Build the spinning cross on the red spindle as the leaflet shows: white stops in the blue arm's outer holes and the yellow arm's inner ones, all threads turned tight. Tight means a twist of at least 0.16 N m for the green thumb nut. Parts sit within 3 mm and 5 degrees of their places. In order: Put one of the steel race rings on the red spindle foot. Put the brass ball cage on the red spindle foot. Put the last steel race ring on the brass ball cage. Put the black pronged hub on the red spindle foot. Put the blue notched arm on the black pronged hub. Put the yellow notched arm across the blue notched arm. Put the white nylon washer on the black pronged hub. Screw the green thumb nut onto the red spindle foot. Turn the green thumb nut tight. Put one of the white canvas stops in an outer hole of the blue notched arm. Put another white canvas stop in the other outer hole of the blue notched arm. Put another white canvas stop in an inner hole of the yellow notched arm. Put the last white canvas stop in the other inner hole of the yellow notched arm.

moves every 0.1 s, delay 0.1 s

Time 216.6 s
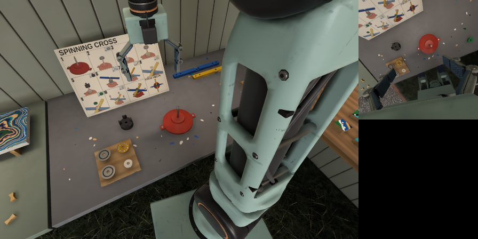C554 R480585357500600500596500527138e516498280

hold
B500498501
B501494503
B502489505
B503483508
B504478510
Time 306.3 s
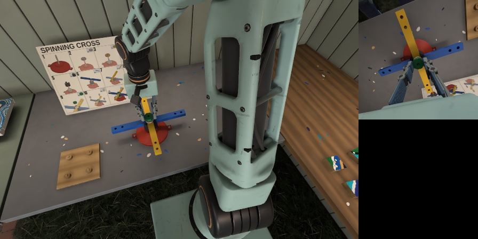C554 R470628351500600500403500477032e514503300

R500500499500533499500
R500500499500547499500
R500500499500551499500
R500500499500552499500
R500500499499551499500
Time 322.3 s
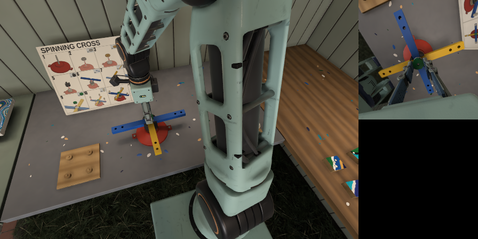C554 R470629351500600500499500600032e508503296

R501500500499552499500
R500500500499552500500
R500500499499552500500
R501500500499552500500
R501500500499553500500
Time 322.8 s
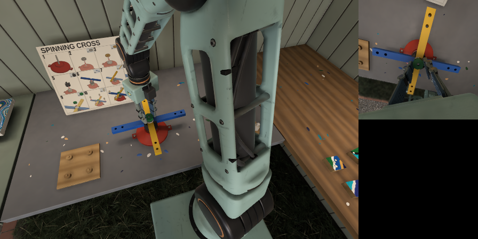C554 R470629351500600501583500556032e505503294

R501500500499551500500
R501500499499551500500
R500500499499552500500
R501500499499553500500
R501500499500553500500
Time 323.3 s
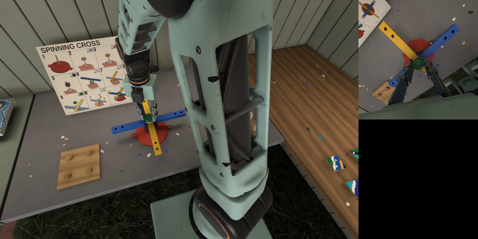C554 R469629351500600501593500463032e502503292

R501500499500552500500
R501500499500552500500
R501500499500552500500
R501500500500552500500
R501500500500551500500
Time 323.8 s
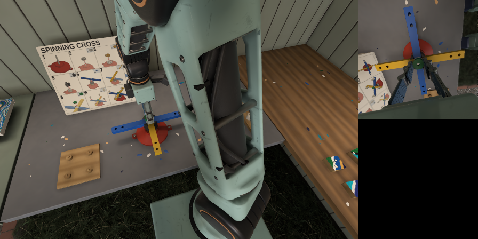C554 R470629351500600500511500401032e499503291

R501500500500552500500
R501500500500548500500e490502493
R501500500500531500500
hold
hold
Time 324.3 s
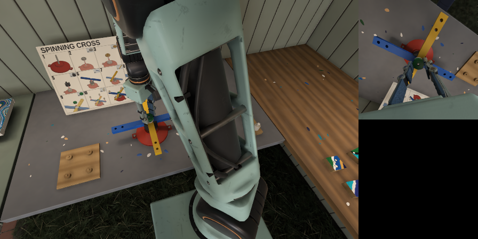C554 R470629351500600500448500415032e495504289

hold
R501500500500500499511
hold
hold
hold
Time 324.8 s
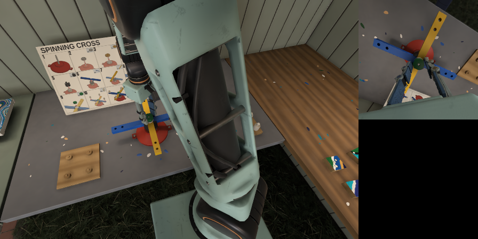C554 R470629351500600500447500415043e495504288

R499500500500488500500
R499500500500467501500
R500500500500453501500
R500500500500449500500
R500500500500448500500
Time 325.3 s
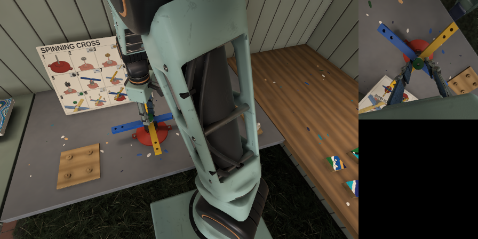C554 R470629351500600500497500400043e498503290

R500500500500449500500
R500500500500449500500
R500500500499448500500
R500500500499448501500
R500500500500448501500
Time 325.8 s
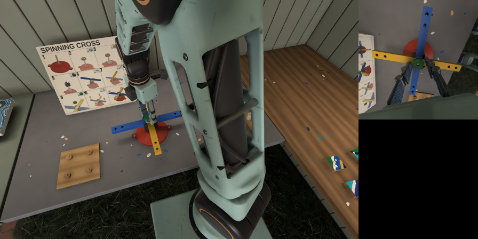C554 R470629351500600500582500442043e502503293

R500500499500449500500
R500500500500448500500
R500500501500449500500
R500500500500448500500
R500500500500448500500
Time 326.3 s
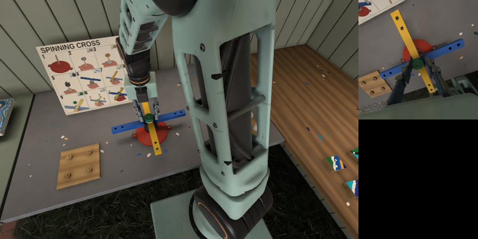C554 R470629351500600500594500535043e505503294

R500500500500449500500
R500500500499459500500
R500500500499480500500
hold
hold
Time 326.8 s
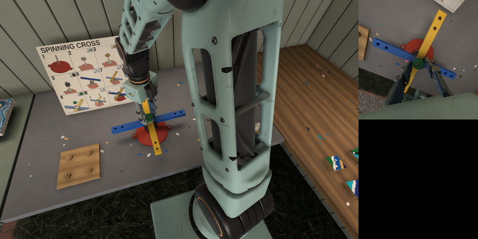C554 R470629351500600500552500585043e507503296

R500500500500500500479
hold
hold
hold
hold
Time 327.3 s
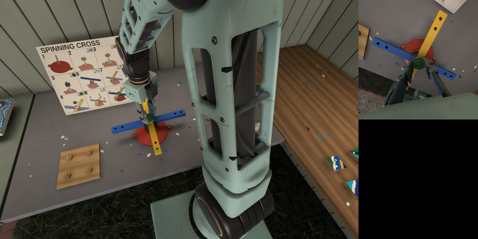C554 R470629351500600500552500585032e507503296

hold
R500500500500512500500
R500500500500532500500
R500500500500545500500
R500500500500549500500
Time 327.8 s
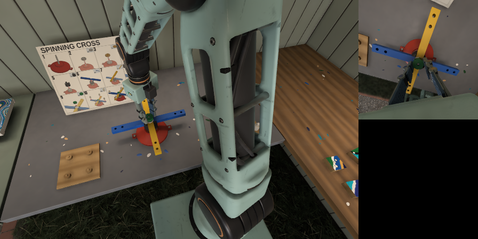C554 R470629351500600500576500565032e505503295

R500500500500551499500
R500500500500550499500
R500500500500550500500
R500500500500550499500
R500500500500550499500
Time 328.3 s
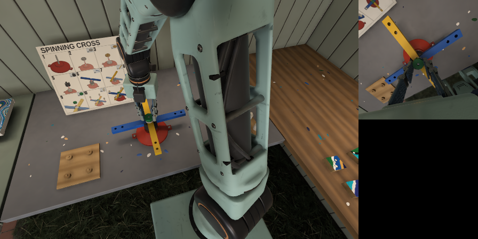C554 R469629351499600500597501475032e502503293

R501500500500549499500
R501500500500549499500
R501500500500550499500
R501500500500550499500
R501500500500550499500
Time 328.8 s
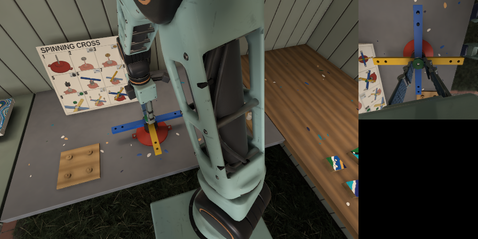C554 R469629351499600500537501407032e500503291

R501499500500550499500
R501499500500550499500
R501499500499542499500
R501499500499527499500
R501499500499513499500
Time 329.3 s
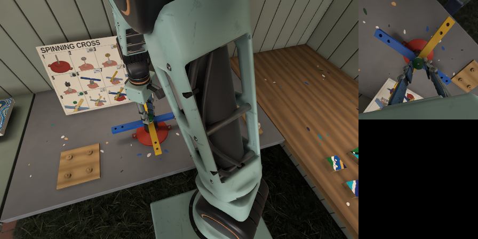C554 R469629351500600501455500411032e496504289

hold
R501499499500503500500
hold
hold
R501499500500502500511
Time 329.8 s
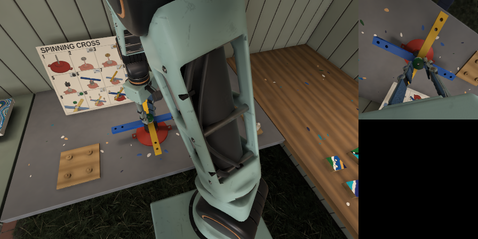C554 R469629351500600500450500413032e496504289

hold
hold
hold
hold
hold
R504489500
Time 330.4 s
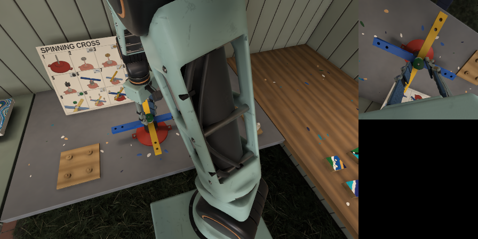C554 R470629351500600500449500414043e496504289

R510478500500499500496
R517482500500494500500
R522493500499489500500
R532500502499486499500
R543502501500484499500
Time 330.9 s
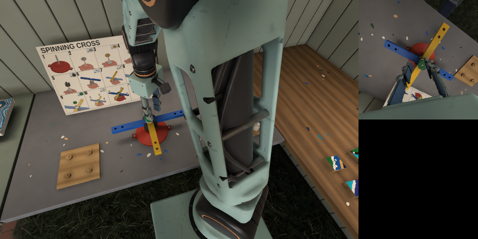C554 R478622351500600500459500409039e505501286

R548503501500482500500
R551504501500481500500
R551504502500482500500
R551504501500482499500
R551504501500481499500
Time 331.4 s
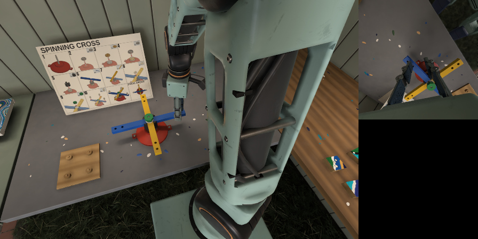C554 R505624352499600500491500400039e514499285

R551504501500481499500
R551504502500481499500
R551504502500481499500
R551505502500481499500e503503513
R551504501500481499500e503504516
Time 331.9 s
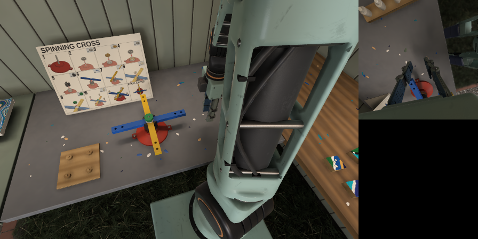C554 R532627353499600501526501403039e518499289

R551504501500481500500
R551504502500481500500
R551505501500481499500
R549505501500481499500
R550504502500481499500
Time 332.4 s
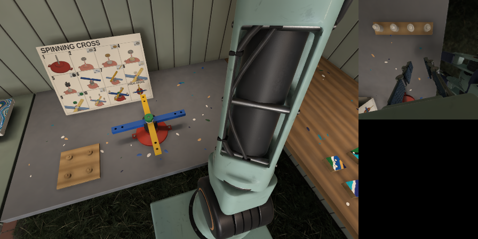C554 R561629353499600500558501419039e524503300

R548504502500482499500
R540505501500484499500
R532507500500487499500
R519512500500493499500
R508515500
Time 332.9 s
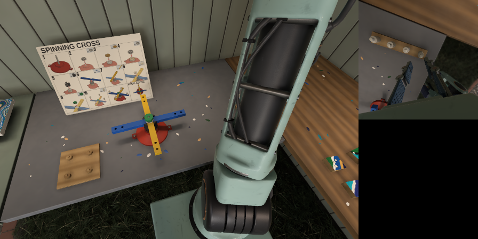C554 R582632354499600499579500439039e533508310

R502511501
R500504500501500500500
hold
hold
hold
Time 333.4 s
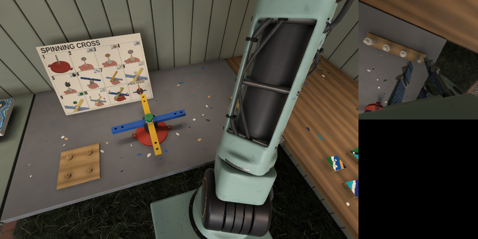C554 R583636354500600500580501439039e534508311

R500509499
R500519497
R500523498
R499521499
R500519500
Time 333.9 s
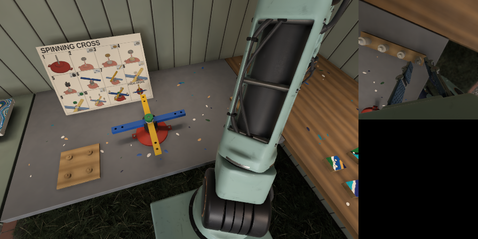C554 R583644353500600500579500439039e536512316

R500517500
R500510500
hold
hold
R500499500500500500473
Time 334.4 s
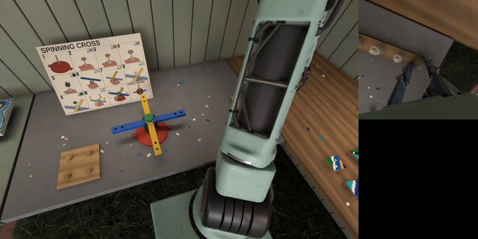C554 R583649353500600500579500439039e538514318

R500500500
hold
hold
hold
hold
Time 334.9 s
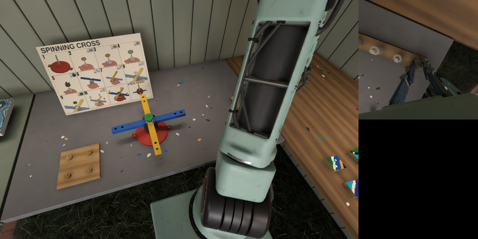C554 R583649353500600500579500439022e538514318

hold
hold
R500493500
R499487500
R497482500
R492481499500498500500
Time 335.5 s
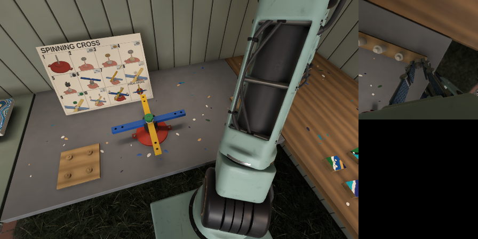C554 R583644353500600500579500439022e536511315

R478484498500495500500
R464488497499493500500
R455489497499492500500
R451489497500491500500
R450489496500491500500
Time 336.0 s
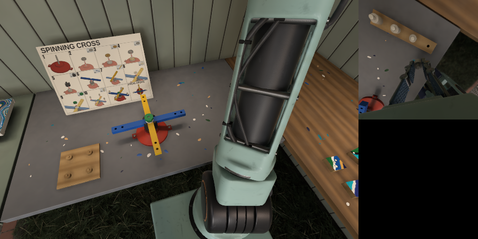C554 R560637352501600501588500452022e526504303

R450489495499491501500
R450489496499491501500
R449489496500490501500
R448489496500490501500
R449489496500491501500
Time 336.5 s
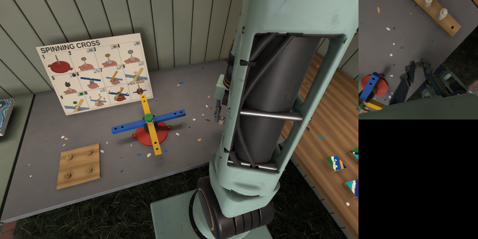C554 R535631350500600501594500467022e521499289

R450489496499491501500
R450489496499491501500
R449489496500490501500
R449489496500491501500
R449489496500491501500
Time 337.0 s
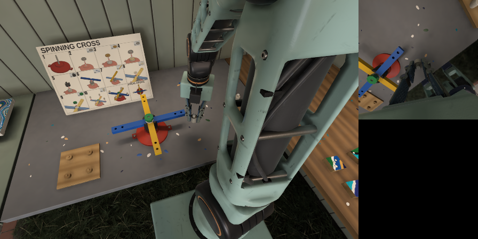C554 R508625347501600500599500484022e518498282

R448489496500490501500
R448489496500490501500
R450489496499491501500
R450489496499491501500
R449490496500491501500
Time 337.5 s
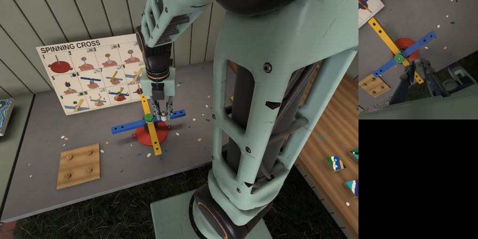C554 R480619345500600500600500501022e513498282

R449490496500491501500
R450489496500491501500
R450489496500490501500
R452491496500490501500
R457496497500490501500e479507507
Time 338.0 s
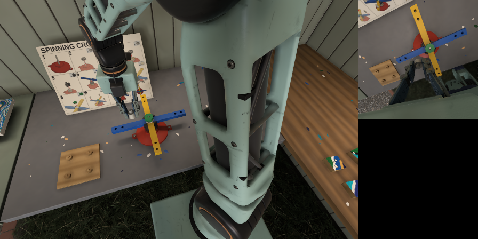C554 R452613343500600500598500520022e504501287

R464503497500491500500
R471516497500494501500
R478527498
R487528499500500501500
R496520500
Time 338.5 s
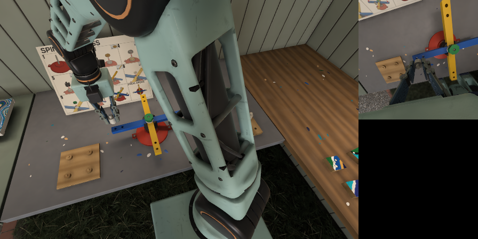C554 R438623341500600500596500528022e493506292

R501510500
R501503500
hold
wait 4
R499503499
R499506499
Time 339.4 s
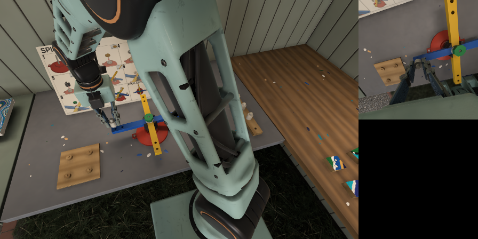C554 R438625342500600500596500528022e491507293

R500507499
R500507499
R500507500
R500506501
R500506502
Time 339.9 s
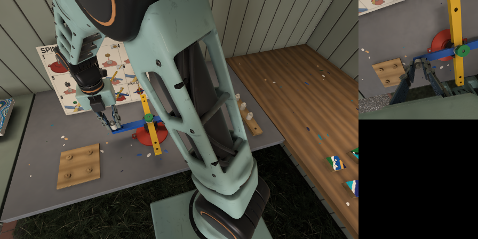C554 R438629341500600500596500528022e490508294

R499507502
hold
hold
hold
hold
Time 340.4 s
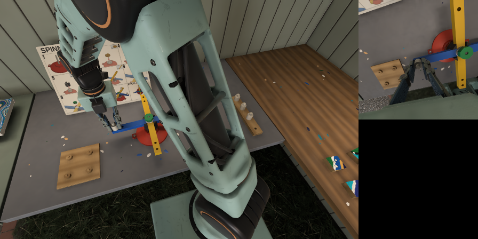C554 R437631342500600500596500528022e489508295

R500500500500500500511
hold
hold
hold
hold
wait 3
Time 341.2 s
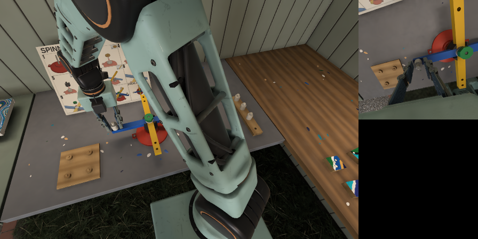C554 R437631342500600500596500528033e489508295

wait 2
R500488500
R502474501500500500506
R514467503
R527470505
R540482508
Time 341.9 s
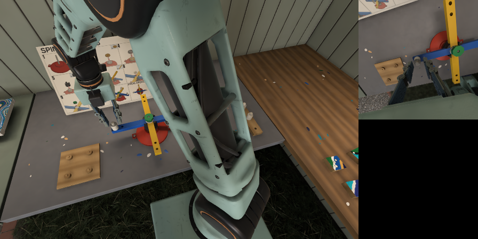C554 R441620343500600500596500528033e497504290

R549497510
R551505510
R551505509
R552505509
R552505510
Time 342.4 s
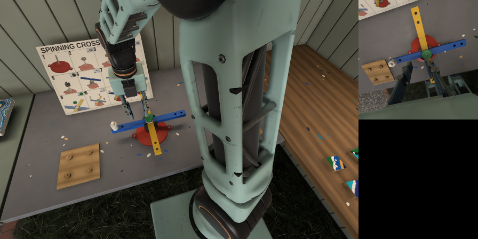C554 R468619347499600500596501528039e509500287

R552506510
R552506510
R553505510
R552505510
R552506510
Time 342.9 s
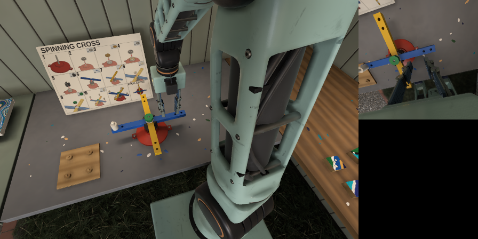C554 R496622353499600500596501528039e516499286

R552506510
R551505509
R551505509
R552505510
R552506510
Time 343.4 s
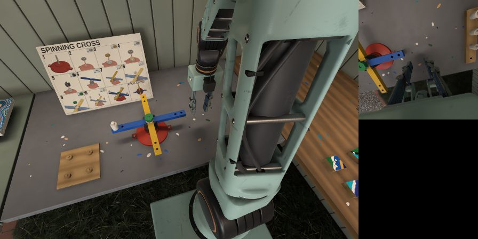C554 R525625358499600500596501528039e520500292

R552506510
R553506510
R552505510e508508521
R551505510
R551506510
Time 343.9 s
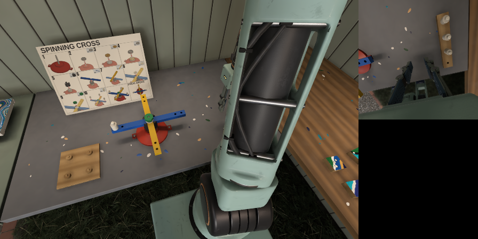C554 R553628363499600500596501528039e525504303

R551507509
R548507508
R540509508
R525513505
R510515502
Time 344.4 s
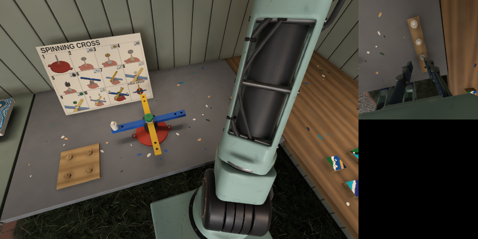C554 R578632368499600499596501528039e535511315

R502510500
R500504500
hold
hold
hold
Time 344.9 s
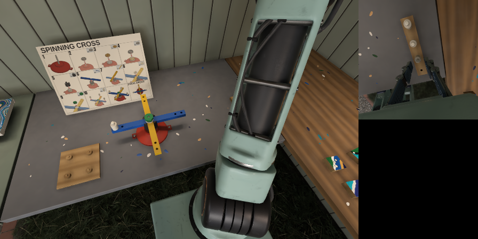C554 R579636368500600500596500528039e535512316

R499509499
R499519498
R499523499
R500521499
R500519499
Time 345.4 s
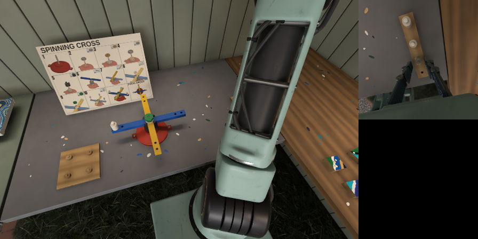C554 R579644368500600500596500528039e537515320

R500516500
R500509500
R500503500
hold
hold
